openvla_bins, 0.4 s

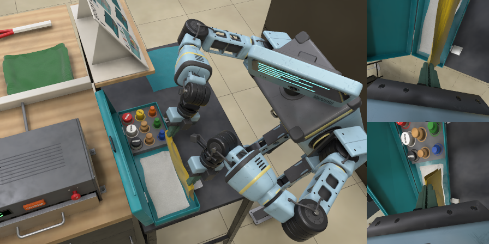R -44 41 1297, -42 63 66, 83 -4 56, 2. L 26 197 1196, -42 62 66, 83 -3 56, 2. Base. Camera 1278, 5 -56 -83

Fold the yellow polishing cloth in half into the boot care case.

87 145 122 121 113 138 7 86 144 123 121 114 137 6 128 128 128
